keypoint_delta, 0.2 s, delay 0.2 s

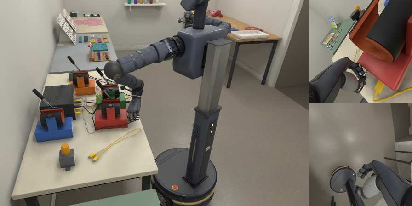R 291 579 1931, -32 74 -59, 68 62 40, 28, tips 15 25 124, 24 68 126, 6 68 125, -10 40 66, -22 39 60. L -109 866 1221, 7 100 5, 28 -7 96, 8, tips 19 -37 124, 24 -62 126, 6 -59 124, -10 -43 55, -22 -42 51. Base. Camera 1711, 2 52 85, 100 -4 0

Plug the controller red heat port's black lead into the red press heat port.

R500500500t500499500i500499500m500500500r500500500l500500500 L488500499499500492503499507t499478491i498514495m500508497r500501500l500500500 B500500500
